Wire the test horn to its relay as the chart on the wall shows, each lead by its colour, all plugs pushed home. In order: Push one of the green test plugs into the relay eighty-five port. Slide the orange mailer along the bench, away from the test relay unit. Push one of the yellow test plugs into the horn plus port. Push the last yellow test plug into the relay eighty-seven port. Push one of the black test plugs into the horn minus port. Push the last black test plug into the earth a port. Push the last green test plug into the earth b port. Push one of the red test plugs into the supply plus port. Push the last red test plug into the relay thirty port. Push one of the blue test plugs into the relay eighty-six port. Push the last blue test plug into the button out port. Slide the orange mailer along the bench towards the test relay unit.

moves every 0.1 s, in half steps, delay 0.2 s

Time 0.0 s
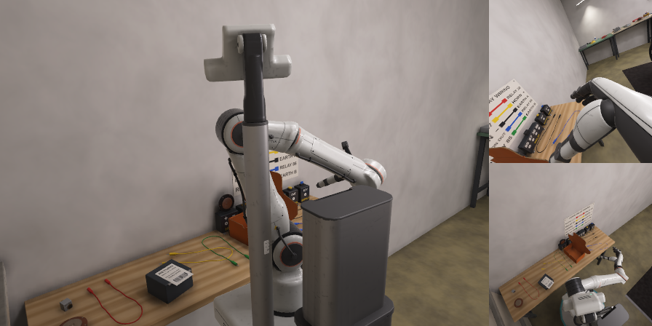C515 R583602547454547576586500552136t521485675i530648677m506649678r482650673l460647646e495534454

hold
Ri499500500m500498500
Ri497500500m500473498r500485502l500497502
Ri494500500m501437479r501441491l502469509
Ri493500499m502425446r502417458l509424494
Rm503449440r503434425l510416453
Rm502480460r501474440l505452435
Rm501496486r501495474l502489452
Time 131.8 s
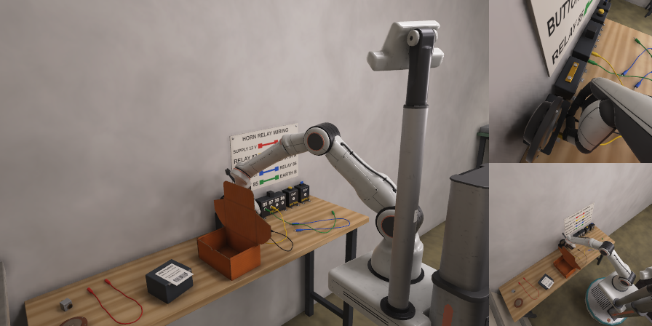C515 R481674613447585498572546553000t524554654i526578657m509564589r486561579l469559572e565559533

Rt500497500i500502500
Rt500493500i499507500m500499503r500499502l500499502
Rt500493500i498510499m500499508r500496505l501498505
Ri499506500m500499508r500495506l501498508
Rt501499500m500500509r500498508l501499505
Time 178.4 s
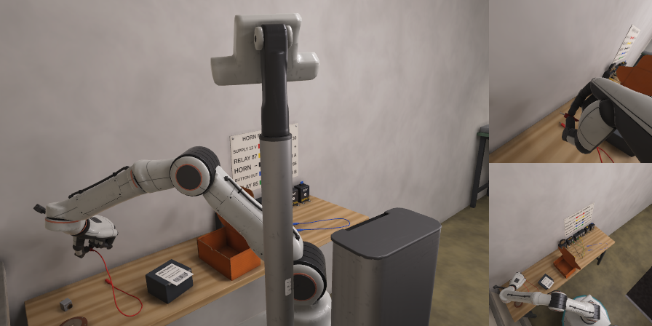C515 R361637506464590523543494590000t524554653i526578656m509565588r485561579l469560571e470552439

R513376494510502510500
R511378494510500510500
R511380494510500512500
R513378498510500512500
R513378498508500510500
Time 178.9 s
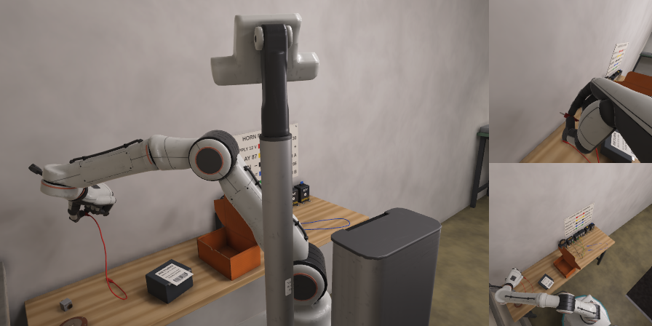C515 R364603504455583532545490589000t524554653i526578656m509564589r485562579l468560572e483543436

R514378498508500510500t505525485i505476484
R514380498510498512500t504521488i504479487m500500499
R514378498510498512500t504523487i504478486
R518380499510498512500t505525485i505476484m501500500
R520380503510498512500t505527484i505475483m500500501
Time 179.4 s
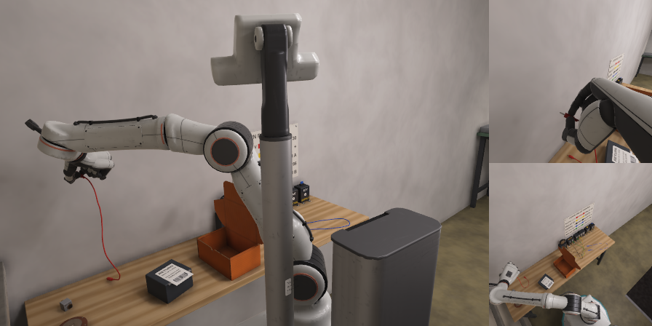C515 R366570504447575539545487588000t524553653i527578656m509564588r485562579l468560572e491538434

R525380508510500512500
R532384514512500510500
R537386519512498510500
R544390526513498508500
R551392531513500506500
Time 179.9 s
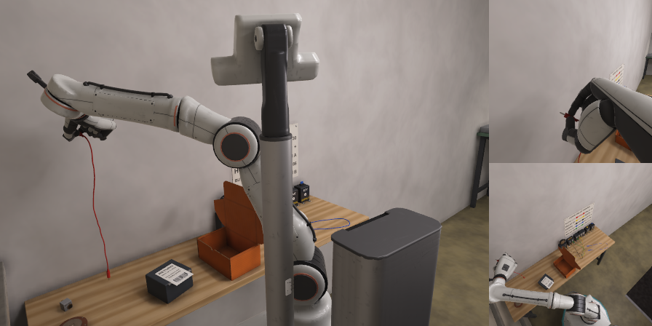C515 R372537506439566545546483587000t524554653i526578656m509564589r485562579l468560572e496535433

R556400538513500506500
R561404543513500506500
R565408546513502506500
R569410547513502504500
R571414549516502503500
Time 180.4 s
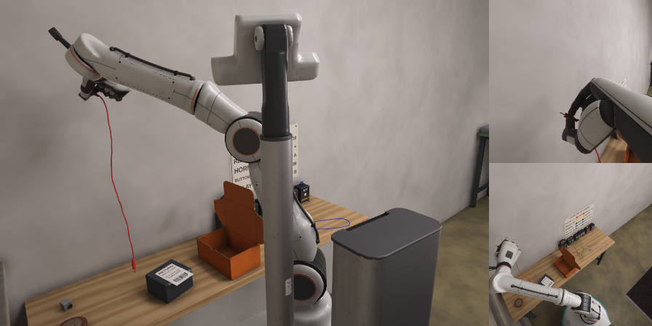C515 R386508516435556551546476585000t524554653i526578656m509564589r485562579l468560572e503533434

R572418551516502503500
R574418552515504505500
R574418552515504505500
R576420552516506503500
R578422550518506503500
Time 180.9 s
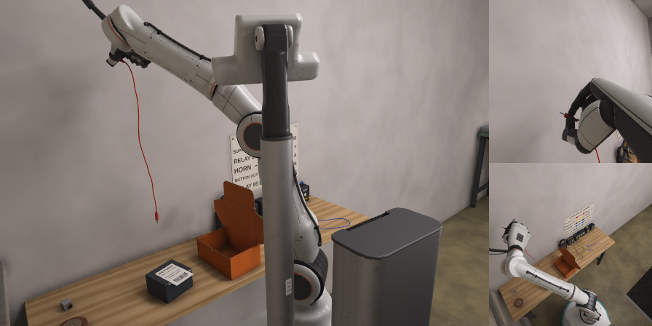C515 R405484530435547559548466581000t524554653i526578656m509564589r485562579l468560572e510531435

R578422552518506503500
R576424552518504503500
R567432548516504503500
R558444539513504504500
R545458530511504504500
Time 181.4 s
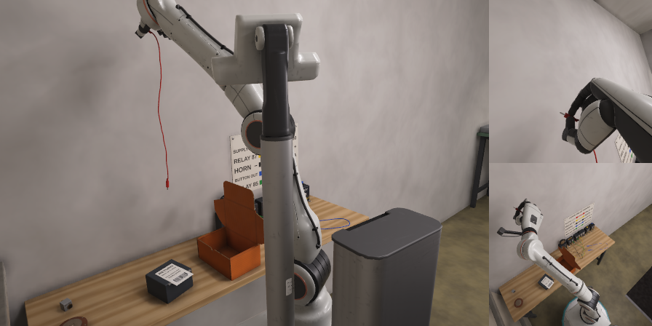C515 R425462544436537568551455573000t524554653i526578656m509564589r485562579l468560572e513531439

R533470520510504502500
R517484509506502501500
Rt505525485i505476484
R502498500t505521488i505480487m500500498r500501499l500500499
Rt504517491i503483490m500501497r500502497l500501498
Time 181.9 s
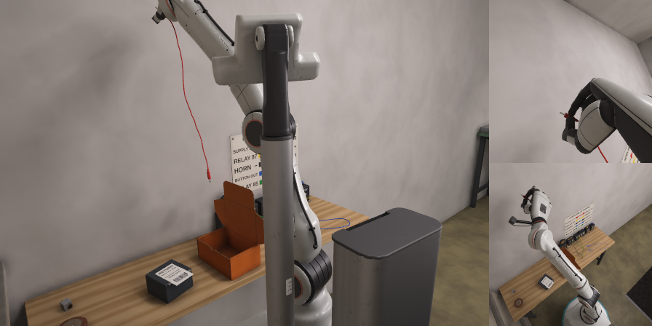C515 R436451552437530572553450568000t524554653i526578656m509564589r485562579l468560572e513531441

Rt504513493i503487493
Rt503511494i502489494r500500499l501500500 B500497500
Rm500499501r500500501l501499501 B501489500
B502478500
Rm500499502r500499501l501499502 B504466499
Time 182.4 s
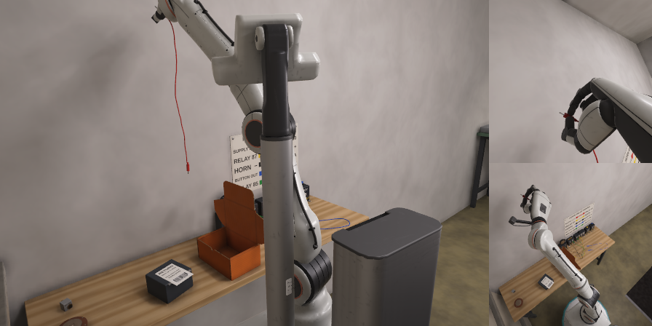C515 R436451552437529572554450568000t526553654i528578656m509565586r486562577l468561570e513531442

Rm500500502 B505456499
Ri501489494r500500501 B505448499
B506442499
B507437499
B507436499
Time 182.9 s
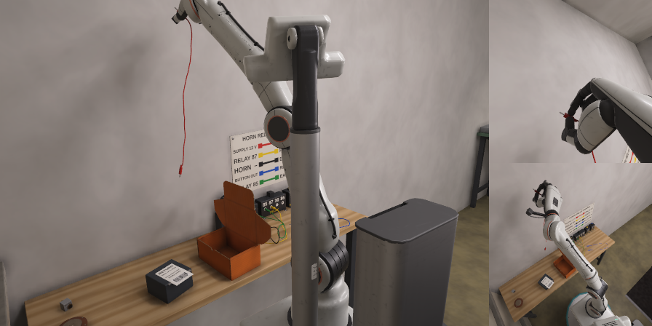C515 R452451565438529572554450567000t525553654i527578656m509564588r486561579l468559572e529531454

B506438498
B506440498
B505445499
B505452500
B504462499
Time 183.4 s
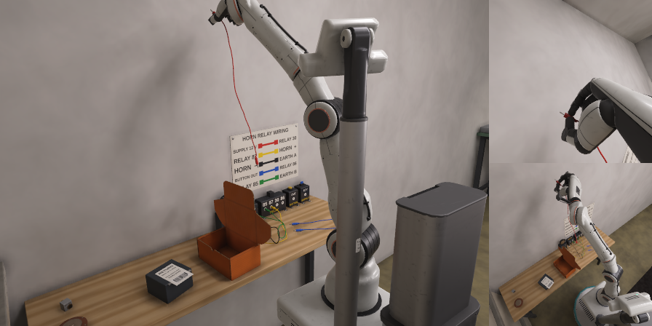C515 R480451586438529573554450567000t525553654i526578656m509564589r486562579l469559572e557531475

Rt503514493i502488493 B503471499
Rt503512494i502489494 B502483500
B501493500
hold
hold
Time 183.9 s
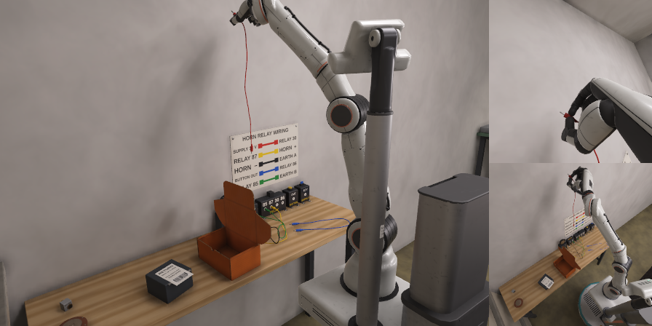C515 R497451599438529572554450567000t525553654i526578656m509564589r486562579l469559572e573531487

hold
hold
hold
R513506508498502498500
R525516520496506497500
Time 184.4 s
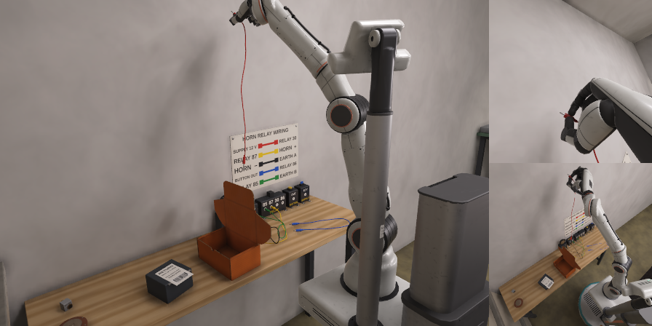C515 R496451598438529573555450567000t527552654i527578656m509564589r486562579l469559572e573531487

R539526535497510495500
R549536545495512493500
R560544556493514491500t501514493i502488493
R566552566493516491500t502517491i503485491
R575560573491520490500t502520489i504483489
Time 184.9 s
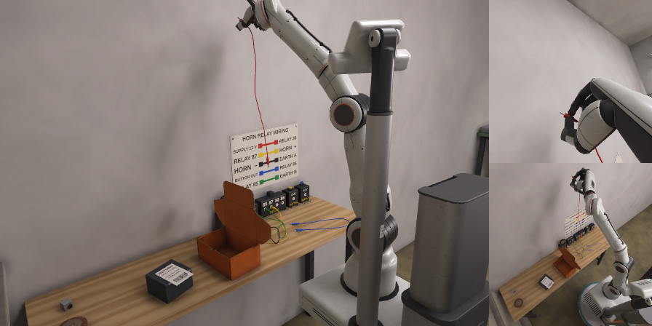C515 R504457606444534576557450565000t527552654i527578656m509564589r486562579l469559572e575531486

R579566574491520490500t503523487i504480487
R575574573491520490500t503525485i504477485
R573582571489520490500t504528483i506475483
R568588568489518490500
R565592563489516492500t503528483
